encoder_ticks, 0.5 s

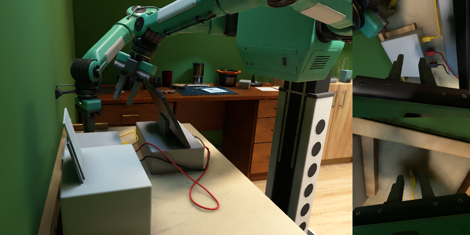R joints 89 26 -118 66 -79 64 -147, 719 -221 35, 0 0 -100, 8 -100 0, 31. L joints 100 6 -111 85 -100 63 -53, 656 -77 180, 36 -8 -93, -63 71 -31, 32. Torso joints 683. Camera 988 694 372, -53 -80 -28, -84 55 4
3060,2342,707,2797,1152,2775,379,31,3188,2122,790,3018,914,2765,1449,32,683

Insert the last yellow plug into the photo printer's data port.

3040,2336,706,2783,1145,2760,377,31,3189,2122,790,3018,914,2765,1449,32,683
